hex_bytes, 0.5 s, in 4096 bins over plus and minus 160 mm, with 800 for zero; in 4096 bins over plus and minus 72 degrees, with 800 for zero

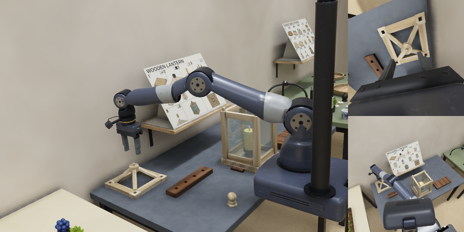R -233 583 1373, 1 100 0, -75 0 66, 62. Base. Camera 1462, -3 31 95, 100 9 0

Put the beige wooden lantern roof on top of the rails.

8158178F08008008006FF800800800
